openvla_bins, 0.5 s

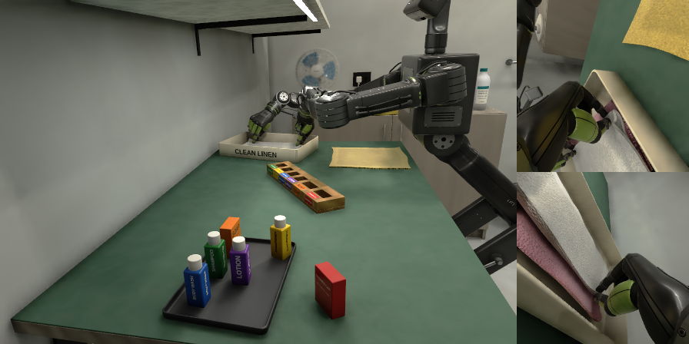R -17 -136 1514, -43 85 31, -44 10 -89, 0, tips 15 36 124, 17 50 125, 6 45 63, -10 43 56, -22 42 51. L 161 -115 1417, -44 85 31, -43 10 -90, 0, tips 16 -42 122, 16 -58 124, 7 -45 63, -10 -43 56, -22 -42 51. Base. Camera 382, -5 -95 -32

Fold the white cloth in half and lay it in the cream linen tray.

131 104 128 139 133 124 44 123 85 148 118 179 153 128 127 137 128 125 136 128 126 134 131 104 128 140 131 123 45 124 171 146 121 88 148 127 129 137 128 130 136 128 130 135 128 128 128
